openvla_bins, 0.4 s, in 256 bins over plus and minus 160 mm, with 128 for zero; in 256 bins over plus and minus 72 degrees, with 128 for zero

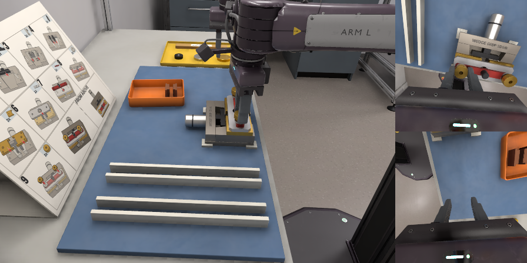R 86 -224 880, -2 81 58, -100 -4 3, 42. L 95 -40 672, -2 81 59, -9 -58 81, 27. Base. Camera 450, 2 -81 -59

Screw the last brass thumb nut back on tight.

128 128 128 128 128 128 98 127 128 128 127 183 167 0 128 128 128
